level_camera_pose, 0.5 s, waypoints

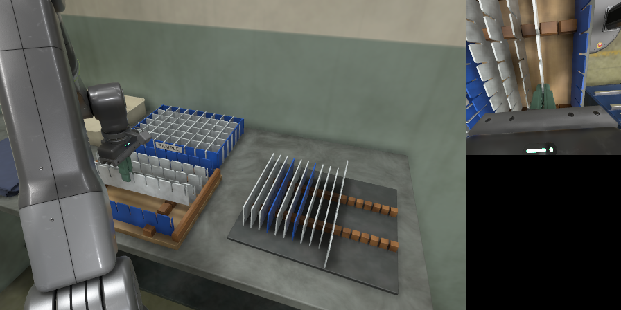R -288 530 676, 0 100 0, -34 0 -94, 2. Base. Camera 630, 0 56 83, 100 0 0
R428632419500600500466500406002 B500500500

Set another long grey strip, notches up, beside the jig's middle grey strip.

R428640419500600500466500406000
